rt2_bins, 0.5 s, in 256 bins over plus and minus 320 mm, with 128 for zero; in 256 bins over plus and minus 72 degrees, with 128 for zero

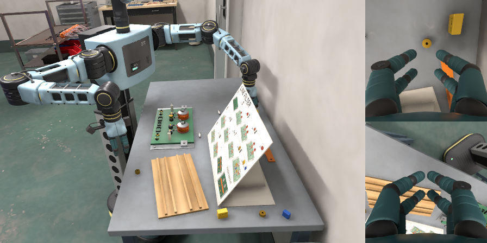R 300 -400 151, 0 0 -100, -81 59 0, 3, tips 19 -9 131, 19 9 131, -19 9 131, -19 -10 131. L 583 206 66, -1 0 -100, 97 23 -1, 30, tips 19 23 131, 19 -23 132, -19 -23 131, -19 23 131. Base. Camera 882 -922 713, -44 73 -53, 87 48 -6

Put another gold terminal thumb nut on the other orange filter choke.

0 128 128 128 128 128 128 248 128 128 128 128 128 128 128 128 128 128 128 128 128 129 111 128 128 128 188 128 128 128 128 128 128 128 128 128 128 128 128 128 128 128
